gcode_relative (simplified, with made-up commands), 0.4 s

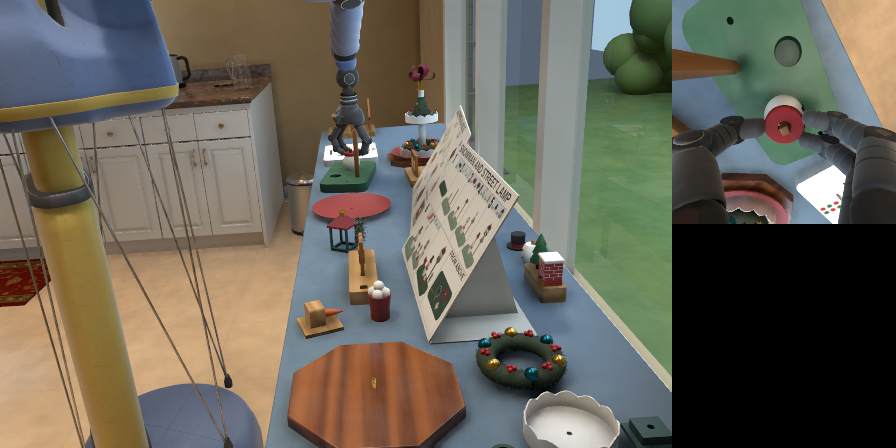R 810 167 85, 0 3 -100, -33 94 3, 40, tips 0 -33 159, 15 30 161, -15 29 161. Base. Camera -183 -1573 570, 43 83 -35, 87 -49 -8

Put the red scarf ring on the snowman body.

G91 G1 X-0.3 Y-0.3 Z-1.0 A0.0 B0.0 C0.0 S43.3
M100 (thumb) 0.0 -7.4 1.5
M100 (index) 0.0 8.2 1.5
M100 (middle) 0.0 5.2 0.8
